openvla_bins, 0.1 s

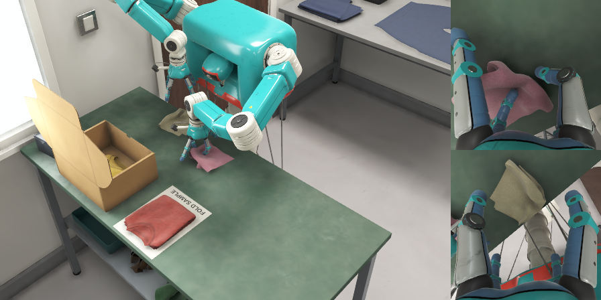R -176 -233 2002, 3 77 64, 68 -48 55, 126, tips 0 -73 123, 73 0 123, 0 73 123, -73 0 123. L -99 -3 1937, 2 77 64, -72 -43 54, 39, tips 0 27 123, 90 0 114, 0 -26 123, -95 0 110. Base. Camera 1257, -3 -76 -64

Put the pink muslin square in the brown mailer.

128 128 128 128 128 128 255 128 128 128 128 128 128 128 128 128 128 128 128 128 128 128 128 128 128 71 128 123 128 129 128 127 128 132 128 128 128 128 128 128 128
